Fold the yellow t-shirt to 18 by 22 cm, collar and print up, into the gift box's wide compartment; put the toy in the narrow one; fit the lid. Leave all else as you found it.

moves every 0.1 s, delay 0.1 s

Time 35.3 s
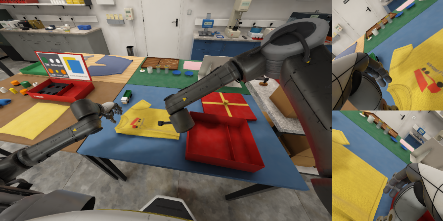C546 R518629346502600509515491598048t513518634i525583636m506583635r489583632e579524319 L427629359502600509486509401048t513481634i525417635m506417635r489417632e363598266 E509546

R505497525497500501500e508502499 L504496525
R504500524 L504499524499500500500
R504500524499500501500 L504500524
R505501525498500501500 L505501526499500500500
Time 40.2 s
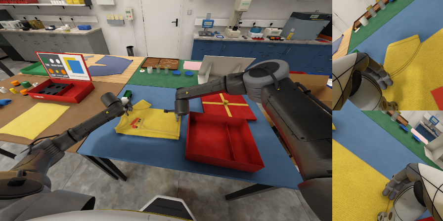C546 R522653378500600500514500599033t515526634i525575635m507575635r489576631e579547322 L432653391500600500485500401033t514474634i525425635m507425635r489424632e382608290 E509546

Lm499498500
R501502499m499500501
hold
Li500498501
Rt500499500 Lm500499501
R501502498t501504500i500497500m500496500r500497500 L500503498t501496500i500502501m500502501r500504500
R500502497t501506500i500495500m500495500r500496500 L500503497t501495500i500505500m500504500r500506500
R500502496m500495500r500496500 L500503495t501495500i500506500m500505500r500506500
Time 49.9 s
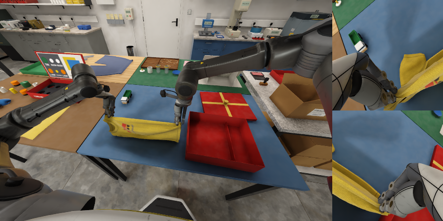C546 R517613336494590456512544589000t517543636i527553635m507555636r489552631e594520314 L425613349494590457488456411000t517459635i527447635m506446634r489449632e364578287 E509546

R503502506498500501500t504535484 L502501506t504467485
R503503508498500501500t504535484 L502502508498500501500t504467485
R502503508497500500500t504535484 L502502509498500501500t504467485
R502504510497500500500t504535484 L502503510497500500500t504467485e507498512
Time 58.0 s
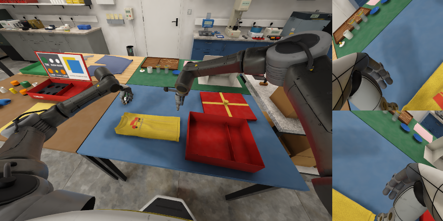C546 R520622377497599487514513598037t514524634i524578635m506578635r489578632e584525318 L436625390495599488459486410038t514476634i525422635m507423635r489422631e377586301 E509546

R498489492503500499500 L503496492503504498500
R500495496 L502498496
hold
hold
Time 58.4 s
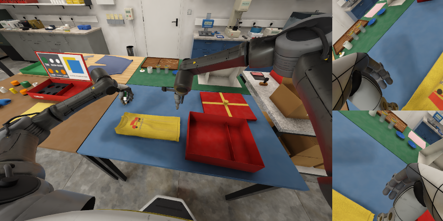C546 R519618375498600491514509599037t514524634i524578635m506578635r489578632e583522318 L437623388496600492453491412038t514476634i525422635m507423635r489422631e375586299 E509546

hold
hold
hold
L501499496500503500500t500502500i500498500m500498500r500498500
L502500494500506500500t500503500m500497500r500497500
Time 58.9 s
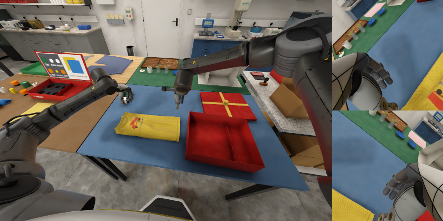C546 R519618375498600491514510599037t514524634i524578635m506578635r489578632e583522317 L437623387496600492453491412038t514476634i525422635m507422635r489422631e375586299 E509546

L502501491501508500500i500498500
L503501488501509499500r500499500
L504500485500512499500
L504501483500514499500
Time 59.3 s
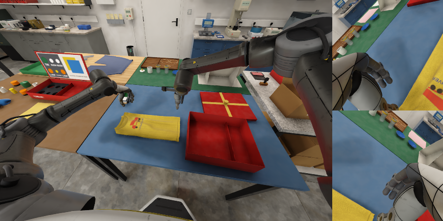C546 R519618375498600490514510599037t514524634i524578635m506578635r489578632e583522317 L437624384496600493444492418043t514479634i525420635m507420635r489419631e373585297 E509546

L504501482501515499500
L504501482501516499500
L504502482500516498500
L505502482500516498500
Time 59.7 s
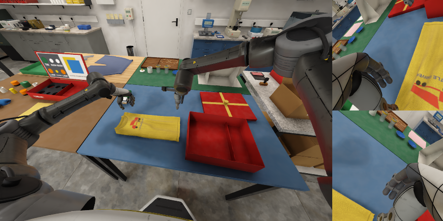C546 R519618375498600490514510599037t514524634i524578635m506578635r489578632e583522317 L439625376495600495424494435043t514479634i525420635m507420635r489419631e369583293 E509546

L504501482500516499500
L504502481500516499500
L505502481500516499500
L505502482500516499500
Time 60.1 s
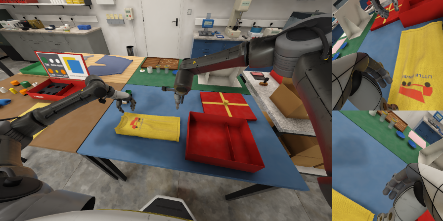C546 R519618375498600490514510599037t514524634i524578635m506578635r489578632e583522317 L441627369496600497412495453043t514479634i525420635m507420635r489419631e367582291 E509546

L504501482500516498500
L504501482500516498500
L504502482500515499500e499498500
L504502482500515499500e500498501
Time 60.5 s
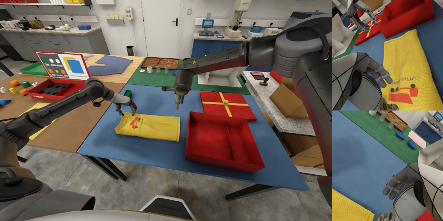C546 R519618375498600490514510599037t514524634i524578635m506578635r489578632e583522317 L442628362498600499403498476043t514479634i525420635m507420635r489419631e366582289 E509546

L504502482500515499500
L504502482500515499500
L504501484500513499500
L504501487500511499500
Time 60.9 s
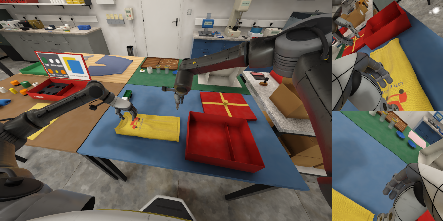C546 R519619375498600490514510599037t514524634i524578635m506578635r489578632e583522317 L444629353500600500400500502043t514479634i525420635m507420635r489419631e366581288 E509546

L503501490500509500500
L502500493500506500500
L501499496500503500500
hold
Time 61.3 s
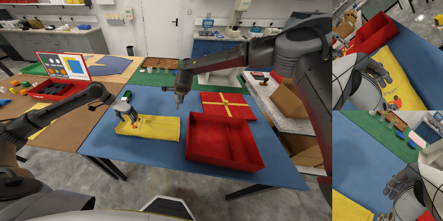C546 R519619375498600490514510599037t514524634i524578635m506578635r489578632e583522317 L445630350500600501401500513043t514479634i525420635m507420635r489419631e366581289 E509546

hold
hold
R500501497499501501500
R496504493497502504500
R490507488495502508500
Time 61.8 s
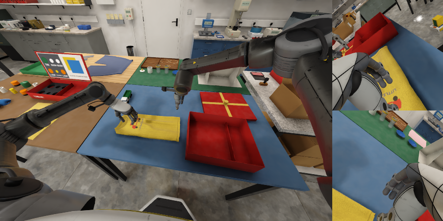C546 R519619374497599489515511598037t514524634i524578635m506578635r489578632e583522318 L445630350500600500401500514043t514479634i525420635m507420635r489419631e366581289 E509546

R484509482492504512500e505514502
R479512476488506515500e507519502
R473511472486508519500e511525502
R468508470483510524500e516531501
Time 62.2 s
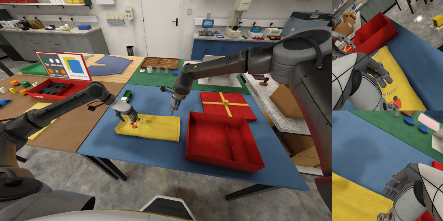C546 R508624363473593474519532593037t514524634i524578635m506578635r489578632e587530318 L445630350500600500401500514043t514479634i525420635m507420635r489419631e366581289 E509546

R465502470480512527500e517536500
R463496472478516530500e519541498
R463488477476519533500e521546495
R466480485475521535500e523548492
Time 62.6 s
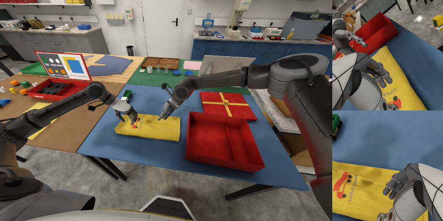C546 R492623352436566460517562576037t514524634i524578635m506578635r489578632e593540318 L445630350500600500401500514043t514479634i525420635m507420635r489419631e366581289 E509546

R469473496474523536500e520551490
R472470508474525537500e515553489
R479470521474527537500e509556488
R491475534473529535500e506560485
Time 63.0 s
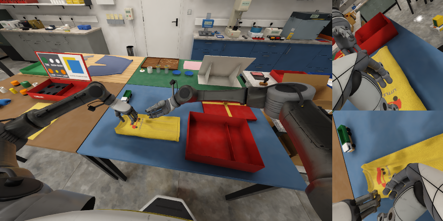C546 R476609354404509475497591542037t514524634i524578635m506578635r489578632e600559315 L445630350500600500401500514043t514479634i525420635m507420635r489419631e366581289 E509546

R507484545471532534500e505561481
R523499552468536532500e505560477
R539519555465538528500e504559473
R548537552463538524500e501555472
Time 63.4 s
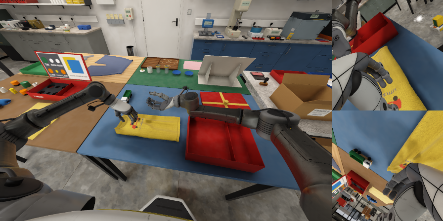C546 R482603377412464530465593508037t514524634i524578635m506578635r489578632e603582308 L445630350500600500401500514043t514479634i525420635m507420635r489419631e366581289 E509546

R541538548463536520500e493536483
R518520545463531514500e482503507
R495501538464527507500e473474527
R484497526463524502500e469459534
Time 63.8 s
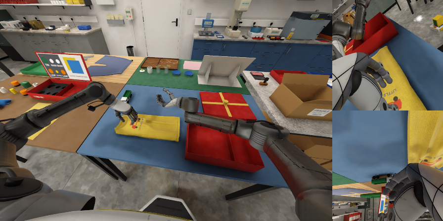C546 R494615403452484586439577481037t514524634i524578635m506578635r489578632e597591306 L445630350500600500401500514043t514479634i525420635m507420635r489419631e365581289 E509546

R483499511464523499500
R485501497465522495500
R492502487466521494500
R507503484465524497500e477459516
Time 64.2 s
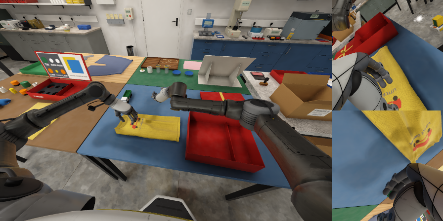C546 R490618405479527594434567466037t514524634i524578635m506578635r489578632e588577315 L445630350500600500401500514043t514479634i525420635m507420635r489419631e366581289 E509546

R526503487463530506500e492474508
R540503489462536514500e507490500
R542501487462536518500e513500497
R535498485465532518500
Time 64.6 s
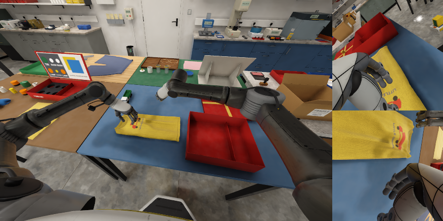C546 R503622398511573567412538472037t514524634i524578635m506578635r489578632e586567319 L445630350500600500401500514043t514479634i525420635m507420635r489419631e366581289 E509546

R527495483468528516500
R520492482472523514500
R516489483476519512500
R513489486479515509500
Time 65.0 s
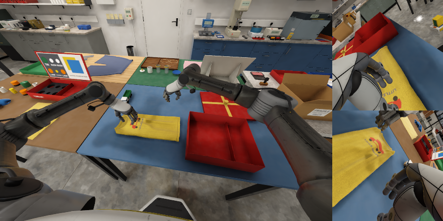C546 R514621389509597524400509499037t514524634i524578635m506578635r489578632e593567316 L445630350500600500401500514043t514479634i525420635m507420635r489419631e366581289 E509546

R509491488484511507500
R506492491489507506500
R504494495493504504500
hold
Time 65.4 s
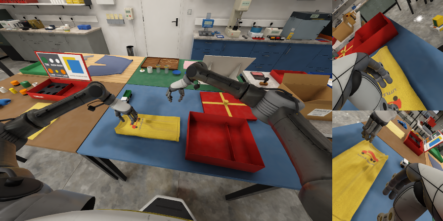C546 R517617384500600501401500513037t514524634i524578635m506578635r489578632e597568315 L445630350500600500401500514043t514479634i525420635m507420635r489419631e366581289 E509546

R501499498
hold
hold
R495500498t500499500i500501500m500501500r500501500 L504499498t500501500i500499500m500499500r500499500
R489502496t499496500i500503500m500504500r500504500 L507499497
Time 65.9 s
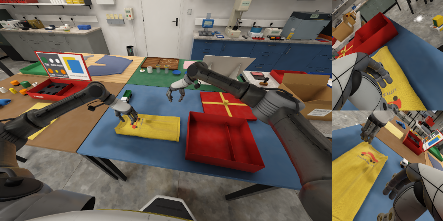C546 R517617384500600500401500514037t514524634i524578635m506578635r489578632e597568315 L445630350500600500401500514043t514479634i525420635m507420635r489419631e366581289 E509546

R484504495 L510500496
R480505495 L512500495
R476506494 L515500495
R473508492 L517501494
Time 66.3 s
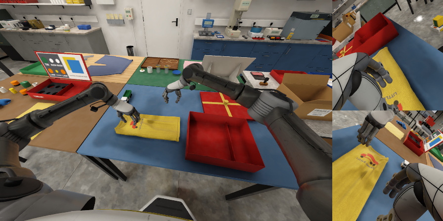C546 R510619383500600500401500514044t514520634i524581635m506581635r489582632e593569316 L449630349500600500401500514045t514480634i525419635m507419635r489418631e367583290 E509546

R472510492 L517502494
R472511493 L516502494
R473511493 L516503495
R475512493 L516505494
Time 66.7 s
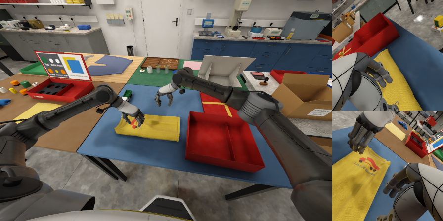C546 R497624380500600500401500514045t514520634i524581635m506582635r489582632e585572318 L456631347500600500401500514045t514480634i525419635m507419635r489418631e370585292 E509546

R477512494 L514505494
R478512494500501500500 L513505495
R480513494 L513506496
R482513495 L512506496
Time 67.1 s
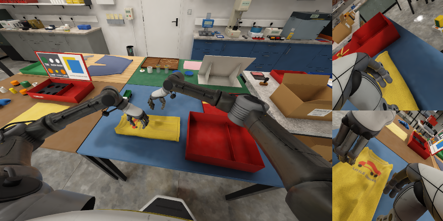C546 R486630378500600499401500514045t514520634i524581635m506582635r489582632e577575318 L462634345500600500401500514045t514480634i525419635m507419635r489418631e372589294 E509546

R484513496 L510506496
R485514496 L509507496
R486515496 L509510496
R488515496 L509512496
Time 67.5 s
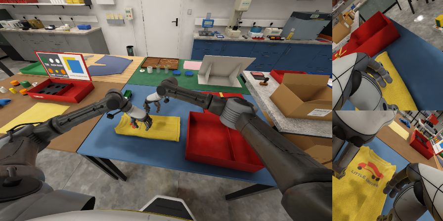C546 R478637376500600499401500514045t514520634i524581635m506582635r489582632e568580318 L467638344500600500401500514045t514480634i525419635m507419635r489418631e376593295 E509546

R490515496 L507514497
R494515498 L505515497
R497514498 L503513498
R500513498 L501512499
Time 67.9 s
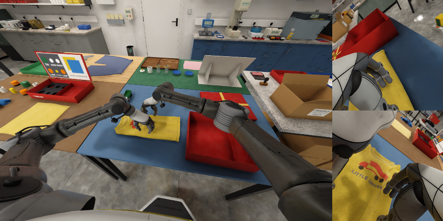C546 R474644376500600499401500514045t514520634i524581635m506582635r489582632e564584317 L469644343500600500401500514045t514480634i525419635m507419635r489418631e378597294 E509546

R501510498 L500510499
R501508499 L501508498
R501506499 L501506498
R501504499 L501505499
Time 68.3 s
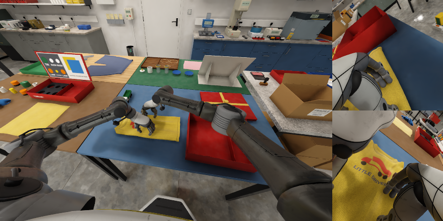C546 R474649376500600499401500514045t514520634i524581635m506582635r489582632e563586316 L469649343500600500401500514045t514480634i525419635m507419635r489418631e378599293 E509546

hold
hold
R501499498
hold
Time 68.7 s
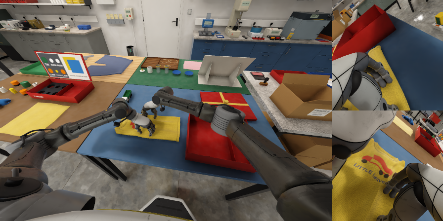C546 R474650376500600500401500514045t514520634i524581635m506582635r489582632e563586316 L469650343500600500401500514045t514480634i525419635m507419635r489418631e378599293 E509546

L500499499
hold
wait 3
L500500499
R501501499 L500502499
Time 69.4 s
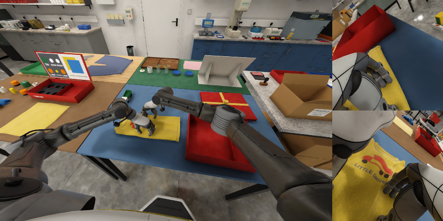C546 R474650376500600500401500514045t514520634i524581635m506582635r489582632e563586316 L469650343500600500401500514045t514480634i525419635m507419635r489418631e378599293 E509546

R501502499 L501503499
R501501498 L501503499
R501501498 L501503499
R501502499 L501504499
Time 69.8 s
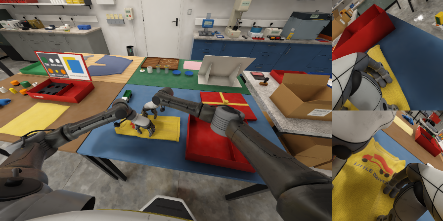C546 R474651376500600500401500514045t514520634i524581635m506582635r489582632e563587316 L469652343500600500401500514045t514480634i525419635m507419635r489418631e378600293 E509546

L500504499
L500505499
R500501499i501501500 L500504499
R500502499 Li500499501
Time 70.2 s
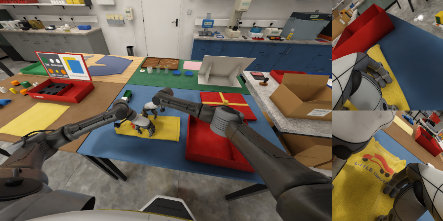C546 R474652376500600500401500514045t514520634i524581635m506582635r489582632e562587316 L469652343500600501401500514045t513480634i525420635m507419635r489418631e379600293 E509546

R501502499 Lm499499501
Li500498500
R501502498
Lt500499500i500498500
L500503499
R501503499 Li500498501
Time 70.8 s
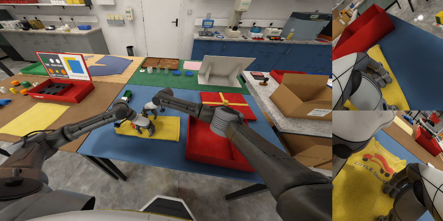C546 R474652376500600500401500515045t514520634i525581635m506581635r489582631e562587316 L469652343501600501401500514045t514480634i525419635m506419635r489418631e378600293 E509546

Ri500502501m501500501 Lm500498502
Lm500498501
hold
Ri500502500
Lt500499500
R500503498t501504500i500496500m500496500r500496500 Lt501496500i500504500m500503500r500504500
R499503499t501505500i500495500m500495500r500495500 L499504499t501495500i500506500m500505500r500505500
R498503499i500495500m500495500r500495500 L497504500i500506500r500505500
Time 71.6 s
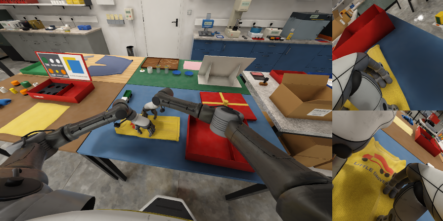C546 R473652376500600500401500515042t514521634i525579636m507579635r489580631e562588316 L469652343501600501401501514042t514479634i525421636m506420635r489420631e378600293 E509546

R498502499t501504500i500495500m500495500r500495500 L496504500t501495500i500507499m500505500r500505500
R499502499t501504500i500495500m500495500r500495500 L496504499t501496500i500507499m500505500r500505500
R499503499t501504500i500495500m500495500r500495500 L497503499t501496500i500506500r500505500
R499503499t501505500i500495500m500495500r500495500 L497503499t501496500i500504500m500504500r500505500
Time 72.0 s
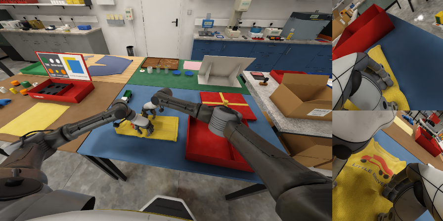C546 R472652376500600500401500514032t514525634i525573635m507573635r489573631e560587316 L468652344501600501401501514030t515473634i525429635m506427635r489427631e378600293 E509546

R499503499t501505500i500495500m500495500r500495500 L497504499i500504500m500504500r500505500
R499503499t501505500i500495500m500495500r500495500 L497504499t501496500i500505500m500504500r500505500
R498503499t501505500i500495500m500495500r500495500 L496504499m500504500r500505500
R498503499t501505500i500495500m500495500r500495500 L496504499t501497500i500505500m500504501r500505500
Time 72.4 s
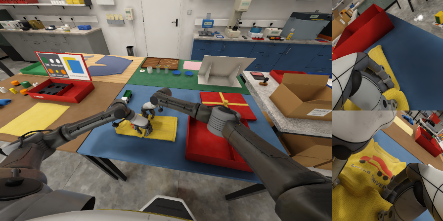C546 R471652377500600500401500514022t515529634i525567635m507567635r489567631e559587316 L467652344501600501401500514021t515469634i525434635m506431635r489433631e377600292 E509546

R498503499t501506500i500495500m500495500r500495500 L496504499t500497501i500505500m500504501r500505500
R499502499t501506500i500495500m500495500r500495500 L496504499t500497501i500505500m500504501r500505500
R499503499t501506500i500495500m500495500r500495500 L496504499t501496500i500505500m500505500r500506500
R498503499t501507500i500494500m500495500r500495500 L496504499t501495500i500506500m500505500r500506500
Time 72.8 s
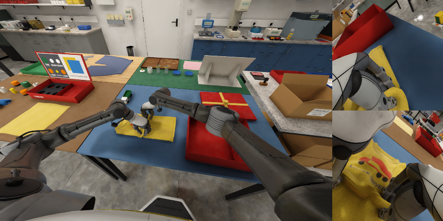C546 R470652377500600500401500514012t516533635i525561636m507561635r489560631e557587316 L465652344501600501401501514011t516465634i525439636m506436635r489439632e376599292 E509546

R498503499t501503499i500494500m500495500r500495500 L496505499t501495500i500506500m500505500r500506500
R499503499i500494499m500495500r500494500 Li500507499m500505500r500506499
Ri500494499m499494500 Lt501494500i500502499m500505500r500505499
R501502500m499494499 L498504499t500498500m500506500
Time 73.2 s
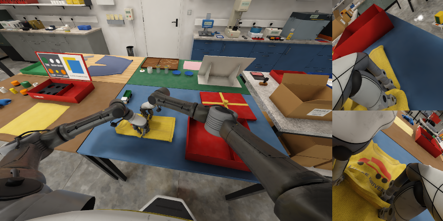C546 R468652377500600500401500514007t515532635i525555636m507556636r489554632e556587316 L464652344501600501401501514004t516463635i526443636m506441636r489446632e376599292 E509546

Rt501511498i499496499m500498499 Lt501491498i498507498m500503499
Rt503523493i497491496m500496497 Lt502480493i497515496m500506497
Rt504533488i495485493m499493495 Lt504469487i495520492m499509495
R501502499t504535486i495483492m499491495 Lt504466485i495520491m499510495
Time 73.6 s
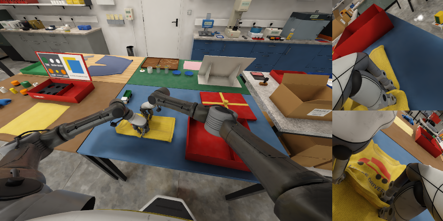C546 R468652377500600500401500514004t516534635i525553635m507555635r489552632e556587316 L464652344501600501401500514002t516462635i526445636m507442636r489447631e376598292 E509546

Rt504534487 Lt504467485i493518492
Rt504533487i494485493 Lt504466485
Rt504533487i494484493 Lt504467485i493519491m500511495
Rt504534486i495482492 Lt504466485
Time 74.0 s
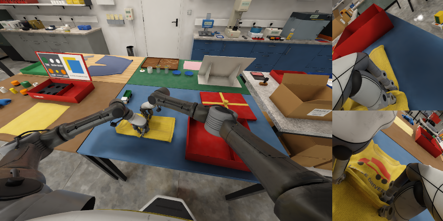C546 R468652377500600500401500514003t516535635i524554636m507555635r489552632e556587316 L464652344500600501401500514001t517461635i528446636m506442636r489447632e376598292 E509546

Rt504534486m499490495 Lt504466485
Rt504535486m499489495 Lt504466485
Rt504535486 L500504498t504466485
Rt504535486 L500503498t504466485
R501499499t504535486 L499501498t504466485
R501496499t504535486 L499498498499500501500t504466485
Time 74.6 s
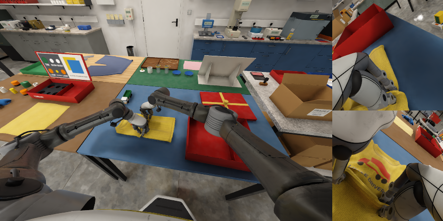C546 R468651377500600500401500514002t516535635i526552635m507555636r489553632e556586316 L464652344500600501401500514001t517461635i527445636m508442636r489447631e376598291 E509546

R500493499t504535486 L499494498t504466485
R500489499t504535486 L499491498t504466485
R499486499501499500500t504535485 L498488498t504466485
R499485499t504535485 L497485498t504466485
